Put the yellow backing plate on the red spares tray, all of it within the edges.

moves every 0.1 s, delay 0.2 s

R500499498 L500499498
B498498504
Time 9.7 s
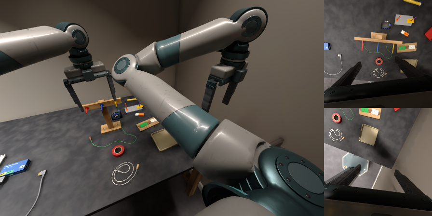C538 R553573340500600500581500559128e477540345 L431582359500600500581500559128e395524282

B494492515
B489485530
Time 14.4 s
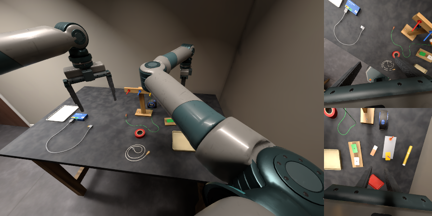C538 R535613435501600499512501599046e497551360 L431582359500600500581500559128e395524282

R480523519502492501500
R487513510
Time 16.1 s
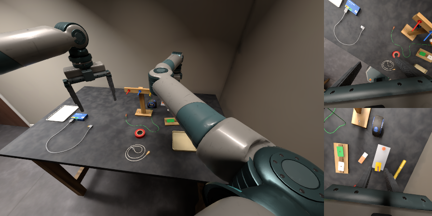C538 R526624445500600500498500600046e502556363 L431582359500600500581500559128e395524282

R511553500
R507542499500500500500
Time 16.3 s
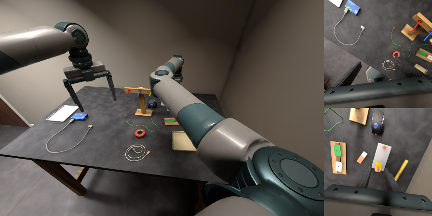C538 R528633446500600500498500600046e504561363 L431582359500600500581500559128e395524282

R503528499
R501514498
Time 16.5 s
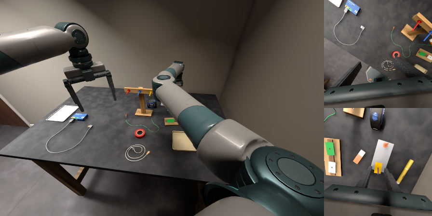C538 R529641446500600500498500600046e506566363 L431582359500600500581500559128e395524281

R500507498
hold
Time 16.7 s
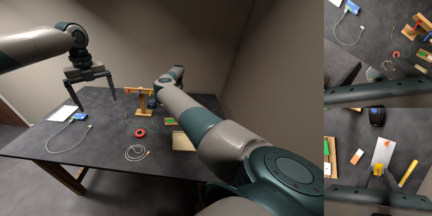C538 R529645446500600500498500600046e506568364 L431582359500600500581500559128e395524281

hold
hold
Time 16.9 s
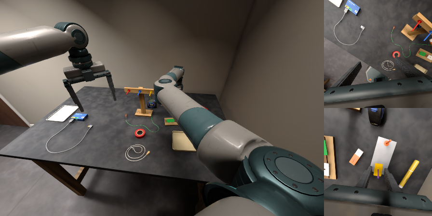C538 R530645446500600500498500600045e507568364 L431582359500600500581500559128e395524282

R500499498
hold
R500498498500500500477
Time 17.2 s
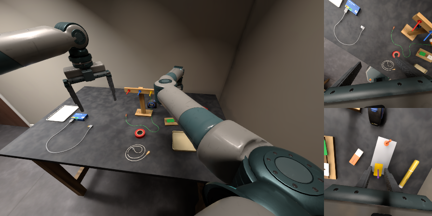C538 R530645446500600500498500600045e507568364 L431582359500600500581500559128e395524282

hold
hold
hold
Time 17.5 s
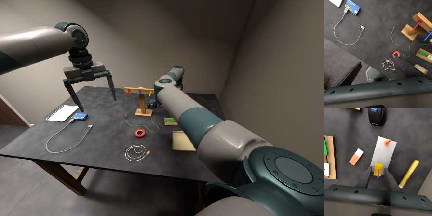C538 R530645446500600500498500600029e507568364 L431582359500600500581500559128e395524282

R500496498
R500490498500500500492
R500482498
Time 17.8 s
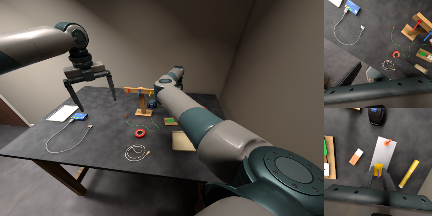C538 R530645446500600500498500600029e507568364 L431582359500600500581500559128e395524282

R500472499
R500463499
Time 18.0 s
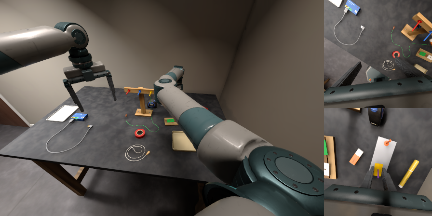C538 R530644446500600500498500600029e506567364 L431582359500600500581500559128e395524282

R500455498
R500454498
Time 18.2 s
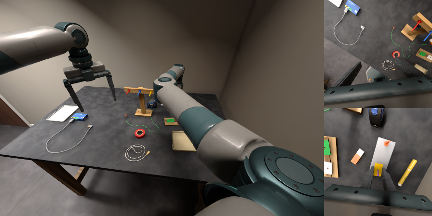C538 R530639446500600500498500600029e506564364 L431582359500600500581500559128e395524282

R500458498
R500469498
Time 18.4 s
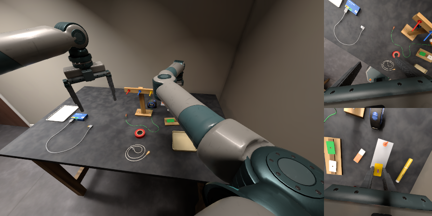C538 R529632446500600500498500600029e505559364 L431582359500600500581500559128e395524282

R500482498
hold
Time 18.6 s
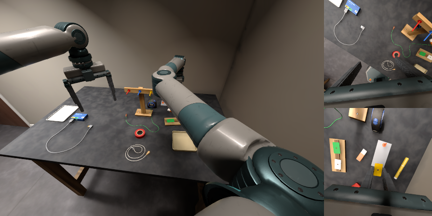C538 R529625446500600500498500600029e505556364 L431582359500600500581500559128e395524282

hold
hold
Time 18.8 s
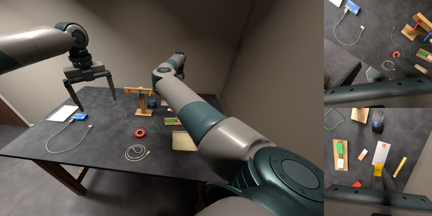C538 R529623446500600500498500600029e505555364 L431582359500600500581500559128e395524282

R510499493500505500500
R522499488500509500500
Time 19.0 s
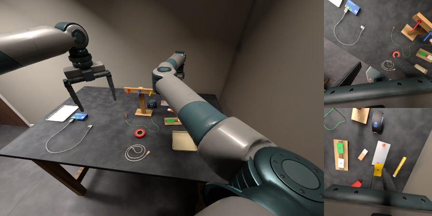C538 R529623446500600500498500600029e505555364 L431582359500600500581500559128e395524282

R536498482500515500500
R545496478500519500500
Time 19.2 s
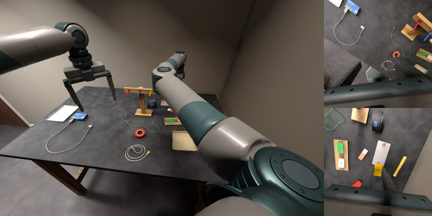C538 R532623445500600500503500600029e505555364 L431582359500600500581500559128e395524282

R551494475500522499500
R553494474500522499500
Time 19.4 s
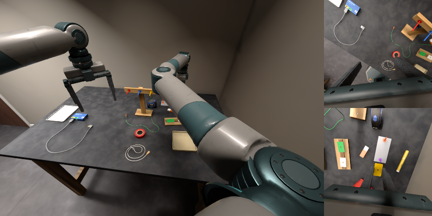C538 R539623442499600500513500599029e504555364 L431582359500600500581500559128e395524282

R553495473499522499500
R553497474499522500500
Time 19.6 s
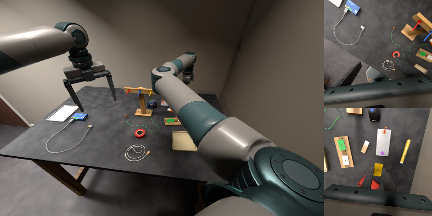C538 R548622438500600500525500597029e505555364 L431582359500600500581500559128e395524282

R552503474499523500500
R549511476500523500500
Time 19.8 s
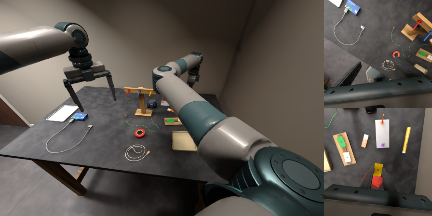C538 R557621434500600500538500593029e507554365 L431582359500600500581500559128e395524282

R542521479500521499500
R534527483500519499500
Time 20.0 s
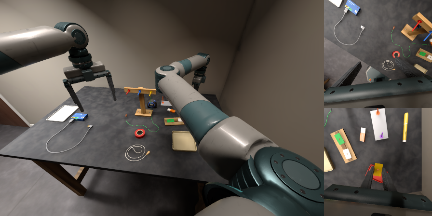C538 R565623430499600500550501587029e509555366 L431582359500600500581500559128e395524282

R523528488500515499500
R514524492500512500500
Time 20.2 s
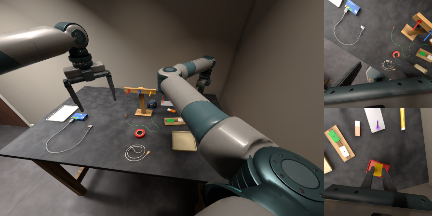C538 R571627427500600500559500580029e511558367 L431582359500600500581500559128e395524282

R507515495500507500500
hold
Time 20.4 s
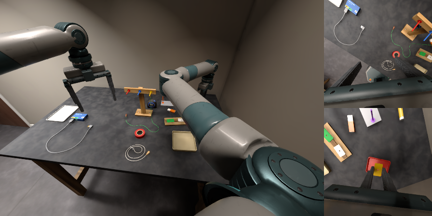C538 R574632425500600500565500576029e513561367 L431582359500600500581500559128e395524282

hold
hold
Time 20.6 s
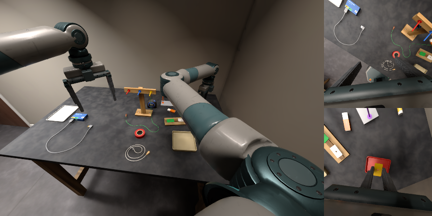C538 R575634425500600500568500574029e513562367 L431582359500600500581500559128e395524282

R499516498
R499532498501501500500
R499536498
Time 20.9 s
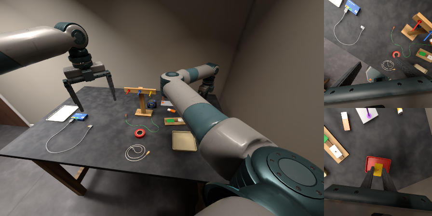C538 R575634425500600500568500574029e513562367 L431582359500600500581500559128e395524282

R500527499
R499515498
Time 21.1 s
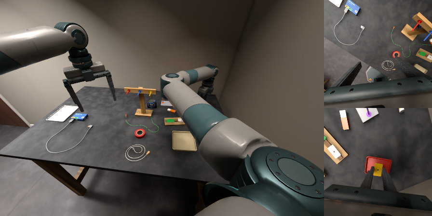C538 R575640425500600500568500573029e513566367 L431582359500600500581500559128e395524282

R499507498
hold
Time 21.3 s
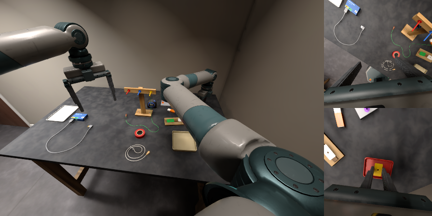C538 R575645425500600500568500573029e513568366 L431582359500600500581500559128e395524282

hold
hold
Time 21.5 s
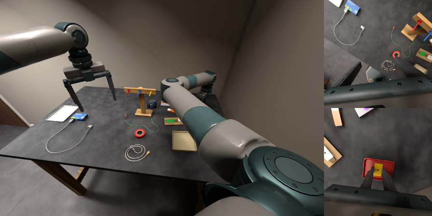C538 R575646425500600501568500573029e513569366 L431582359500600500581500559128e395524282

R500499499500500500510
hold
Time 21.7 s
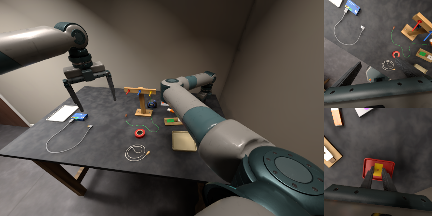C538 R575646425500600500568500573029e513569366 L431582359500600500581500559128e395524282

hold
hold
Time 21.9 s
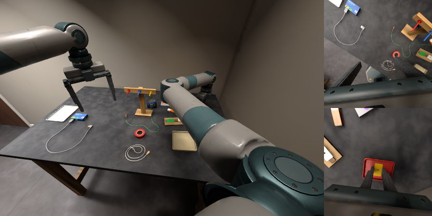C538 R575646425500600500568500573039e513569366 L431582359500600500581500559128e395524282

R500497498
R500490498
R500480498
R500464499
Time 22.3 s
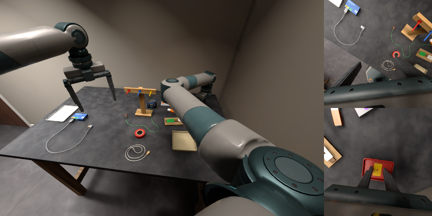C538 R575646425500600500568500573039e513569366 L431582359500600500581500559128e395524282

R500451499
R500444499
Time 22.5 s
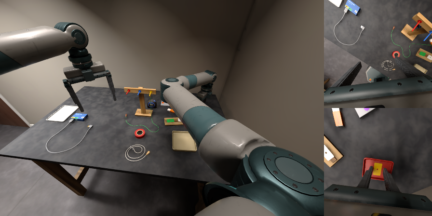C538 R575643424500600500568500573039e513566366 L431582359500600500581500559128e395524282

R500444498
R500454498
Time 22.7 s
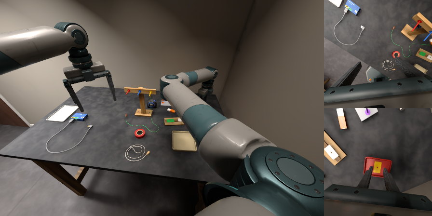C538 R575635425500600501568500573039e512561367 L431582359500600500581500559128e395524282

R500465499
R500479498
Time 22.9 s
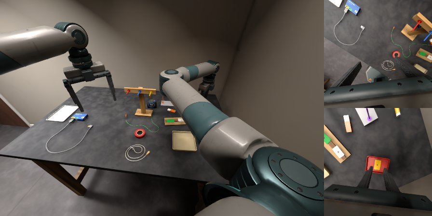C538 R575626425500600501568500573039e512555367 L431582359500600500581500559128e395524282

R500489499
hold
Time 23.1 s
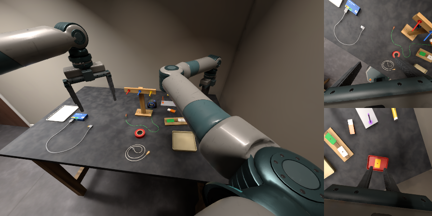C538 R575620425500600501568500573039e512553367 L431582359500600500581500559128e395524282

hold
hold
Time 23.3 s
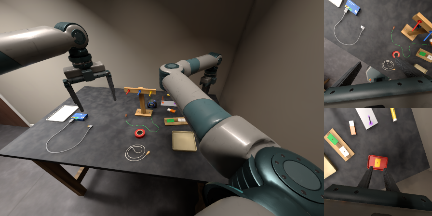C538 R575619425500600500568500573039e512552367 L431582359500600500581500559128e395524282

hold
hold
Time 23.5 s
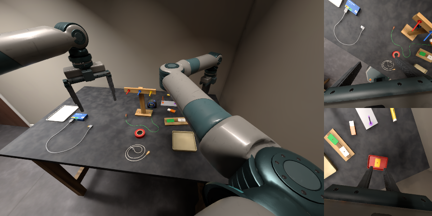C538 R575619425500600500568500573039e512552367 L431582359500600500581500559128e395524282

hold
hold
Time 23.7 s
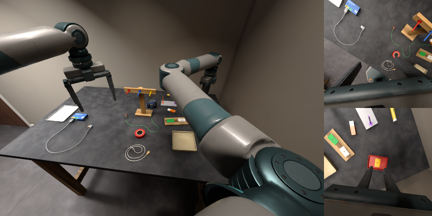C538 R575619425500600500568500573039e512552367 L431582359500600500581500559128e395524282

hold
hold
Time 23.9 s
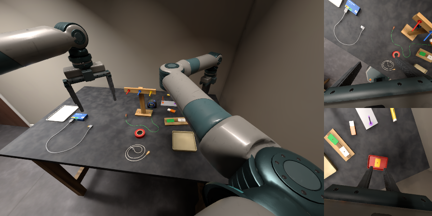C538 R575619425500600500568500573039e512552367 L431582359500600500581500559128e395524282

hold
